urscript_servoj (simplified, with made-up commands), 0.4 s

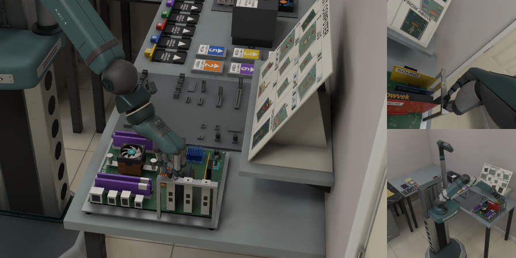R joints -61 44 86 10 0, 376 603 151, 2 4 -100, 48 87 5, 8, tips 16 31 125, 15 63 126, 7 44 72. Torso joints 624. Base. Camera 1377 802 1040, -79 -12 -60, -16 99 2
servoj([-1.0658, 0.7734, 1.5075, 0.1686, 0.0000])
rq_move(235)
set_thumb([0.016, 0.031, 0.125])
set_index([0.015, 0.063, 0.126])
set_middle([0.007, 0.044, 0.072])
set_torso([0.624])
set_base([0.000, 0.000, 0.0000])

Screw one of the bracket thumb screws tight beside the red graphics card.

rq_move(255)
set_thumb([0.016, 0.039, 0.123])
set_index([0.017, 0.053, 0.124])
set_middle([0.007, 0.043, 0.073])
set_base([0.000, 0.000, -0.0002])
